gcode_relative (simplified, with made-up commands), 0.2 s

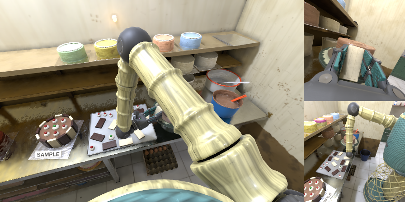R 641 -234 1020, 25 -96 7, -97 -26 -1, 46. Base. Camera 128 -27 1641, 69 -24 -69, -32 -95 0

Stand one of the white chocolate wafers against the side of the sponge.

G91 G1 X1.9 Y1.1 Z5.8 A-7.1 B-1.9 C-1.8 S40.2
